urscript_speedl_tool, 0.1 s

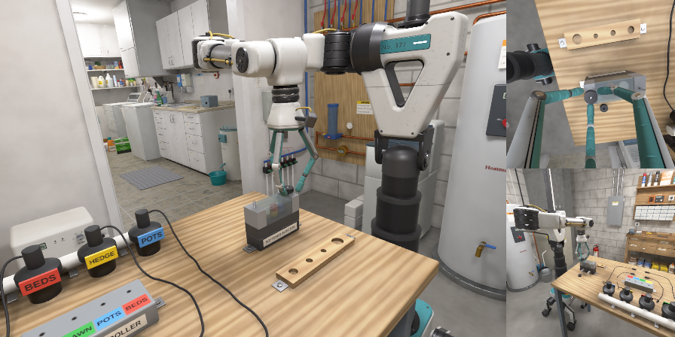R 66 257 631, -1 100 0, -100 -1 -2, 33, tips 0 -23 199, 20 11 199, -20 11 199. Base. Camera 365, -2 30 95, 100 7 0

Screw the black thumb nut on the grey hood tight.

speedl(in_tool([-0.002, -0.005, 0.000, 0.09, 0.02, -2.08]), a=5)
rq_move(207)
set_thumb([0.000, 0.000, 0.000])
set_index([0.000, 0.000, 0.000])
set_middle([0.000, 0.000, 0.000])
set_base([0.000, 0.000, 0.00])
